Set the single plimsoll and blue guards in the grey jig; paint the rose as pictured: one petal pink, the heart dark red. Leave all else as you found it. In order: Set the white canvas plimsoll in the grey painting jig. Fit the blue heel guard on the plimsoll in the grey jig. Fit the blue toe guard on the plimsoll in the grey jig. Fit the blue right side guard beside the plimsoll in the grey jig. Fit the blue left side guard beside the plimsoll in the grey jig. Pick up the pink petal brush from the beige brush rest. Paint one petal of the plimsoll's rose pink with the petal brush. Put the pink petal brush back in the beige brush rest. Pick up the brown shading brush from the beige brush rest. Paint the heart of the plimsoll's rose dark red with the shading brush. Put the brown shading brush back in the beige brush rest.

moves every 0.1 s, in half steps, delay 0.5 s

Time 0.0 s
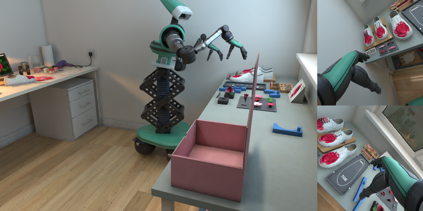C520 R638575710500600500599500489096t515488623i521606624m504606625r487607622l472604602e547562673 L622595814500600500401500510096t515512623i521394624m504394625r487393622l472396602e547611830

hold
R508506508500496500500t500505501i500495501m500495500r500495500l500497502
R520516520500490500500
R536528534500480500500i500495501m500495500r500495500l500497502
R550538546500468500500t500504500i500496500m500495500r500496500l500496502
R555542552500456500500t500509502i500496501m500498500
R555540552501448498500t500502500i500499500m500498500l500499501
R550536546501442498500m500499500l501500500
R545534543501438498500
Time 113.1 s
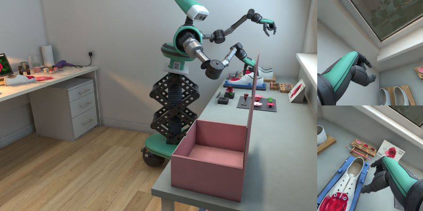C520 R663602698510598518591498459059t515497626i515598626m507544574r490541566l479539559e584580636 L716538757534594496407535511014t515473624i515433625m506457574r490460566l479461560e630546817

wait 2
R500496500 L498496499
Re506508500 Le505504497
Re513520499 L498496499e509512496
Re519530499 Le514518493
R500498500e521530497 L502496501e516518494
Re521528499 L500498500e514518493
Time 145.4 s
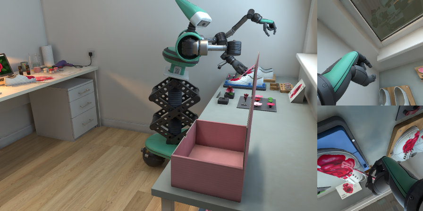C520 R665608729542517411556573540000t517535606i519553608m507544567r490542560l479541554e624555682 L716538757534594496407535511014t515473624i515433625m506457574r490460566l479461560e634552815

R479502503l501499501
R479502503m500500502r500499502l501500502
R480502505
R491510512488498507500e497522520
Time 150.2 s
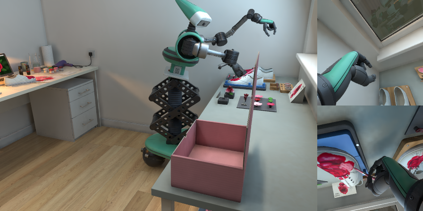C520 R666613732547509412539587530000t518535606i519553608m507544567r490542559l478541554e622570688 L716538757534594496407535511014t515473624i515433625m506457574r490460566l479461560e634552815

R588444449529516485500
R595448438537522479500
R589456437542524474500
R576464439545526471500t500503499i500496497m500500499
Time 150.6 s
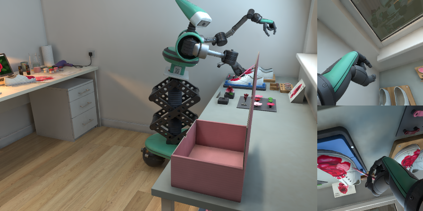C520 R666610737546511412541586532000t518535606i519553608m507544567r490542559l478541554e622571692 L716538757534594496407535511014t515473624i515433625m506457574r490460566l479461560e634552815

R565472443546526469500t500504499r500500499l501500499
R557480447542528466500i501495496m500500498r500501498e492500452
R551488449540528465500t500505498m500500497l500501498
R546492452540526465500i501495497r500501498
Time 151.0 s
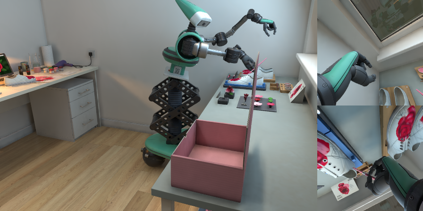C520 R684599726535526410555571543000t518535606i519553608m507544567r490542559l478541554e623566684 L716538757534594496407535511014t515473624i515433625m506457574r490460566l479461560e634552815

R543498454539526463500m500501498
R543504455537528460500l500500499
R547508456535528460500t500504498
R553516456535526460500
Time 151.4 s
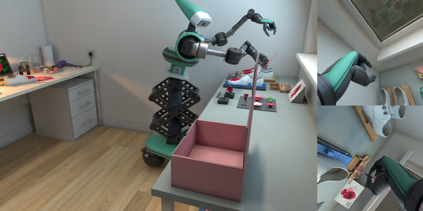C520 R697595715526548416578541547000t518535607i519553608m507544566r490542558l479541553e622566674 L716538757534594496407535511014t515473624i515433625m506457574r490460566l479461560e634552815

R559524458534526459500
R571534457530526458500t500505498
R583544460524522463500e504516532
R577548468518516472500t500506497i501494496r499500499e509508544
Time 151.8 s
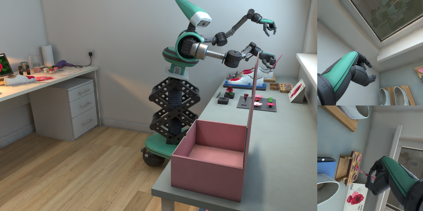C520 R707596705525563427593505536000t518535607i519553608m507545563r490543557l478542551e619570667 L716538757534594496407535511014t515473624i515433625m506457574r490460566l479461560e634552815

R561542479509510480500
R537540491
R515534498501500496500
R504530501
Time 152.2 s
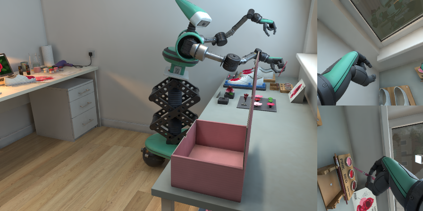C520 R721602696532571437595471515000t518535607i519553608m507545563r490543557l478542551e617575666 L716538757534594496407535511014t515473624i515433625m506457574r490460566l479461560e634552815

R500528500t500504498i501496497
R500528500t500502499i501497498m500500501r500500501l501500501
R500524500m500499502r500500502l501499502
R498514501m500499503r500499503
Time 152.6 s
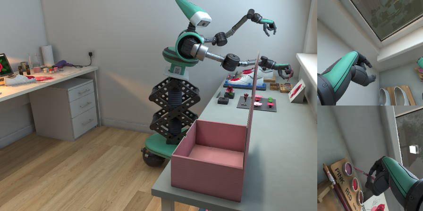C520 R732611692536571440591460507000t518535607i519553608m507545563r490543556l478542551e619577675 L716538757534594496407535511014t515473624i515433625m506457574r490460566l479461560e634552815

Rl501499502
hold
R500500500
hold
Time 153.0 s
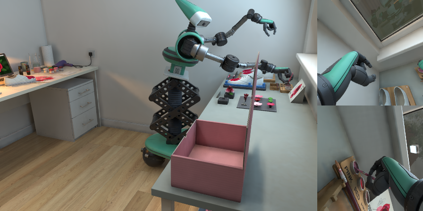C520 R732617692536571440591459507000t518535607i519553608m507545564r490543556l478542551e619579678 L716538757534594496407535511014t515473624i515433625m506457574r490460566l479461560e634552815

hold
hold
R501478498
R498456499
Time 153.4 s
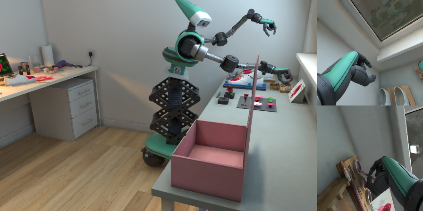C520 R732619693536571440591459507000t518535607i519553608m507544566r490542559l479540554e618579678 L716538757534594496407535511014t515473624i515433625m506457574r490460566l479461560e634552815

R482440506497500503500
R459436514494498507500
R431440527485492517500m500500501e495486449
R409450540476488527500t499504498e495484455
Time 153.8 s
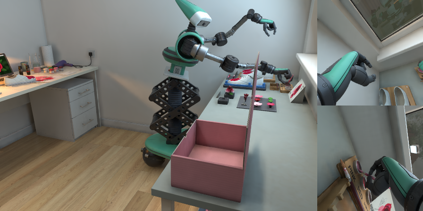C520 R732619693536571440591459507000t518535607i519553608m507544566r490542559l479540554e618579678 L716538757534594496407535511014t515473624i515433625m506457574r490460566l479461560e634552815

R404462549468486535500t500504498i501496497m500500499r500500499e502482478
R414470552463484540500t500505498i501495497m500500498r500501498l500501499e508478502
R428478553460482543500m500500497l500501498
R441484553460482543500t500506497i500494496m500501498r500501498
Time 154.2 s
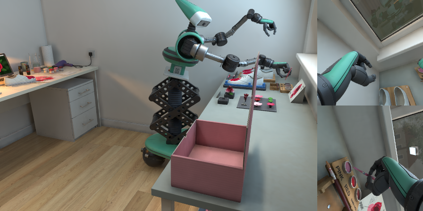C520 R727606694535571438592463509000t518535607i519553608m507544566r490542559l479540554e618578672 L716538757534594496407535511014t515473624i515433625m506457574r490460566l479461560e634552815

R447494550458482543500m500501498r500501498
R452498549458482541500
R450504549459482539500t500505498i501495497l500501499
R449506551457482538500t500503499i501497498
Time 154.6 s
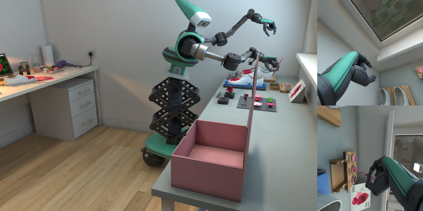C520 R708598704526562426596490526000t518535606i520553608m507544565r490542558l478541553e618574667 L716538757534594496407535511014t515473624i515433625m506457574r490460566l479461560e634552815

R445512552457482538500t500502499m500499502r500499501l501500501
R439518552457482536500m500499503r500499502l501499502
R429526556457482536500r500499503l501499503
R418530559456482534500t500503499i500496498e499502560
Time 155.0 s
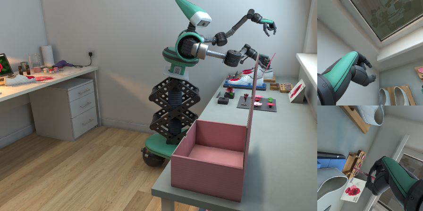C520 R697597714521544413589528536000t518536606i519553608m507545563r490543556l478541552e621570674 L716538757534594496407535511014t515473624i515433625m506457574r490460566l479461560e634552815

R408536560461484531500t500504498e503470561
R402540557466488526500i501495497m500500499r500500499l500500499e503440567
R410538544475492518500t500505498m500501498r500500498l500500498e498442564
R423536532484496512500i501494496r500501497e493464550
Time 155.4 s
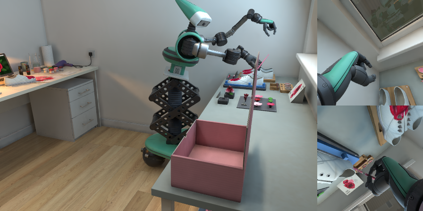C520 R685599724525521406572561533000t518535606i519553608m507544565r490542558l479541552e622568685 L716538757534594496407535511014t515473624i515433625m506457574r490460566l479461560e634552815

R444530516494498507500t500506497m500501498l500501498e494482531
R463522507e498492516
R481510501502502501500e499496504
Rt500504498i501496497
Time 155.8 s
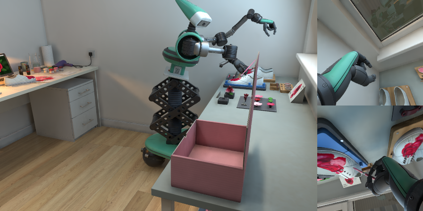C520 R666606737534500406554582519000t518535606i519553608m507544565r490542559l478541553e623563698 L716538757534594496407535511014t515473624i515433625m506457574r490460566l479461560e634552815

R498500499t500502499i501497498m500499501r500500501l501499501
Rm500499502r500499502l501499502
R501500498m500499503
R506498485r500499502l500499502
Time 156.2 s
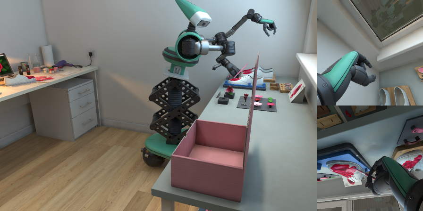C520 R655611740536497407550585516000t518535606i519553608m507545563r490543556l478542551e621558706 L716538757534594496407535511014t515473624i515433625m506457574r490460566l479461560e634552815

R509498473
R510498472
R509498475e505506474
R508498479
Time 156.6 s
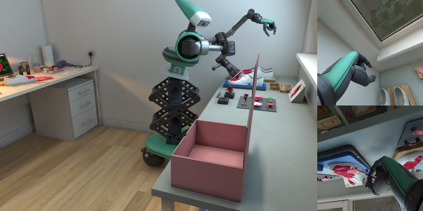C520 R655612740535497406550585516000t518535606i519553608m507544564r490542558l479541552e621558706 L716538757534594496407535511014t515473624i515433625m506457574r490460566l479461560e634552815

R506500485
R508502494e502508492
R511504499e499516496
R512506501e498516499
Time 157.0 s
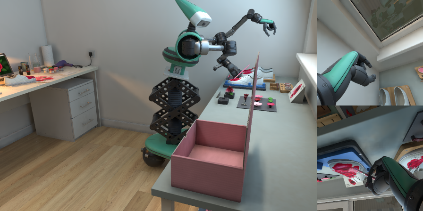C520 R657611735535497406550585516000t518535606i519553608m507544566r490542559l478540554e622557702 L716538757534594496407535511014t515473624i515433625m506457574r490460566l479461560e634552815

R516506500e498514501
R515506500e499514498
R513502497t501503499m500500501e499512496
R511500497i500496498e499512496
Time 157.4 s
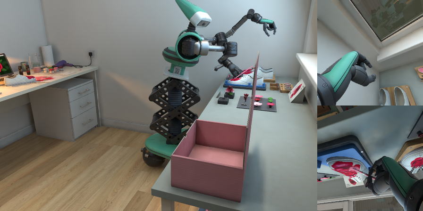C520 R658612733535497406550585516000t517535606i519553608m507544566r490542559l478540554e623559699 L716538757534594496407535511014t515473624i515433625m506457574r490460566l479461560e634552815

R511498497e499510496
R511498497m500500499e500510494
R511498497i501497498e500510494
R512500495500500500500m499500500e500512494
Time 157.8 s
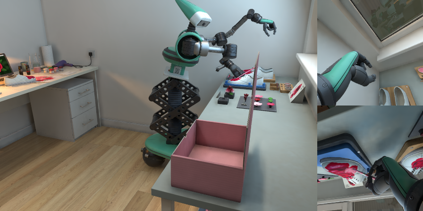C520 R662613733535497406550585516000t517535606i519553608m507544566r490542559l478540554e623562699 L716538757534594496407535511014t515473624i515433625m506457574r490460566l479461560e634552815

R512498495e499510496
Rm500500501
hold
R500500500
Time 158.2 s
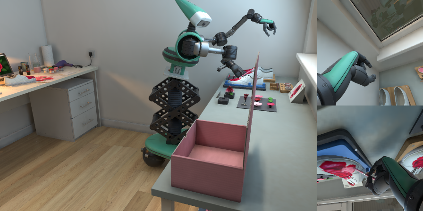C520 R664613732535497406550585516000t517535606i519553608m507544566r490542559l478540554e622564698 L716538757534594496407535511014t515473624i515433625m506457574r490460566l479461560e634552815

hold
R499500502
R495500511
R488500522
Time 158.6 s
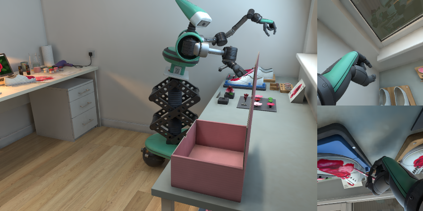C520 R666613731535497406550585516000t517535606i519553608m506544567r490542559l478540554e622566697 L716538757534594496407535511014t515473624i515433625m506457574r490460566l479461560e634552815

R474498526e498486524
R463496523e500468523
R461494515e502464517
R468496504e502472509
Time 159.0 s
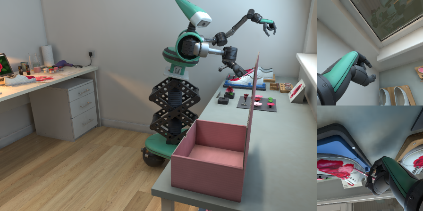C520 R666613732535497406550585516000t517535606i519553608m507544567r490542559l478540554e622566697 L716538757534594496407535511014t515473624i515433625m506457574r490460566l479461560e634552815

R486498492502500501500
R500498484
R507498481
R507498483
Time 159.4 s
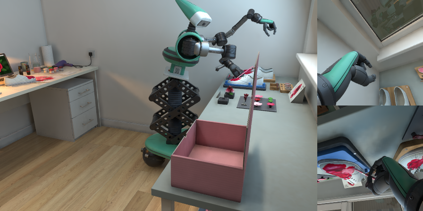C520 R660613736535497406550585516000t518535606i519553608m507544567r490542559l478540554e622563701 L716538757534594496407535511014t515473624i515433625m506457574r490460566l479461560e634552815

R507500489e501510488
R509504498e500516494
R512506501e498518499
R515504500e498514499
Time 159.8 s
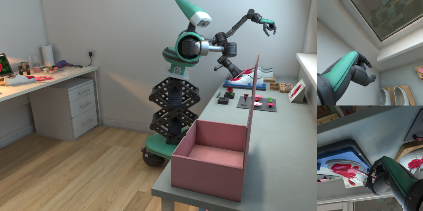C520 R658612735535498406550585517000t518535606i519553608m507544567r490542559l478540554e623560701 L716538757534594496407535511014t515473624i515433625m506457574r490460566l479461560e634552815

R513502499e499512498
R511502499e499512498
R511502497e499512498
R511500497e499512496
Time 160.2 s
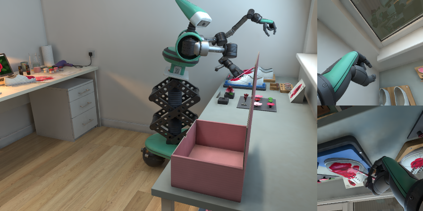C520 R660613733535498406550585517000t517535606i519553608m507544567r490542559l478540554e623561698 L716538757534594496407535511014t515473624i515433625m506457574r490460566l479461560e634552815

R511500497e499512498
R511500497e499512498
R513500497e499510498
R511500499e499510498
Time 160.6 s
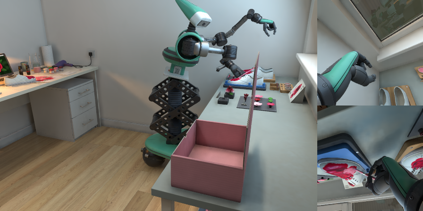C520 R662613733535498406550585517000t517535606i519553608m507544567r490542559l478540554e623564698 L716538757534594496407535511014t515473624i515433625m506457574r490460566l479461560e634552815

R507498498e499506498
hold
hold
hold
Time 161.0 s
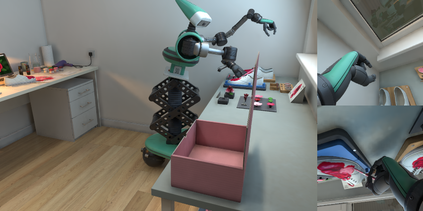C520 R665614732535498406550585517000t517535606i519553608m507544567r490542559l478540554e622566697 L716538757534594496407535511014t515473624i515433625m506457574r490460566l479461560e634552815

R495500511
R489500524
R474498528e499484527
R463496521e503466528
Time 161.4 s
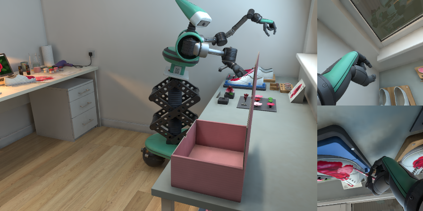C520 R666614732535498406550585517000t517535606i519553608m507544567r490542559l478540554e622568697 L716538757534594496407535511014t515473624i515433625m506457574r490460566l479461560e634552815

R462494513t501503499i500496497e504462518
R468496504500500500500e503470513
R484496492t501502499
R500498484i501497498
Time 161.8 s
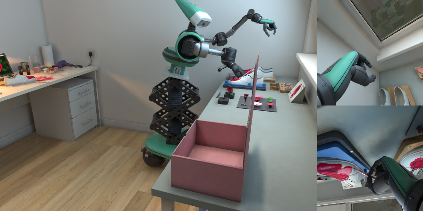C520 R665614735535498406550585517000t518535606i519553608m507544567r490542559l478540554e621568699 L716538757534594496407535511014t515473624i515433625m506457574r490460566l479461560e634552815

R508498479
R507500483
R509500490e501510490
R511504497e499518496
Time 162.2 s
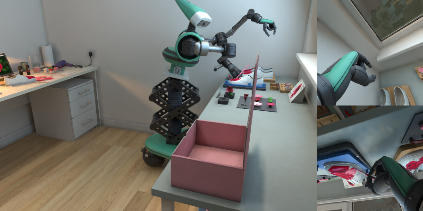C520 R657613737536498407550585517000t518535606i519553608m507544567r490542559l478540554e622561703 L716538757534594496407535511014t515473624i515433625m506457574r490460566l479461560e634552815

R513506499e498518499
R513506499e498516499
R513502499e499512498
R509502498e499512498
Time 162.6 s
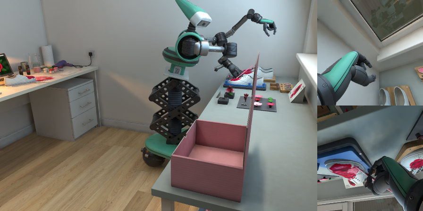C520 R659613734535498406550585517000t518535606i520553608m507544567r490542559l478540554e623560700 L716538757534594496407535511014t515473624i515433625m506457574r490460566l479461560e634552815

R509500498e499512498
R509500498e499512498
R513500497e499512498
R514500495e499510496
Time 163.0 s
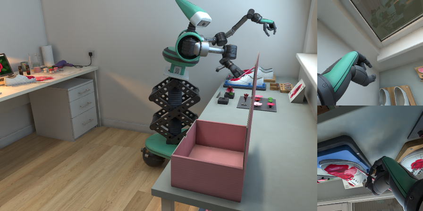C520 R662614733535498406550585517000t518535606i520553608m507544567r490542559l478540554e622563699 L716538757534594496407535511014t515473624i515433625m506457574r490460566l479461560e634552815

R509500496e499506498
hold
hold
hold
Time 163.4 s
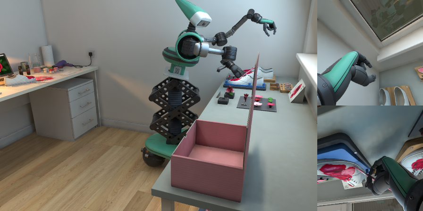C520 R664614733535498406550585517000t518535606i520553608m507544567r490542559l478540554e622566698 L716538757534594496407535511014t515473624i515433625m506457574r490460566l479461560e634552815

R495500511
R490498522
R477494525e500486525
R466492518e503466521
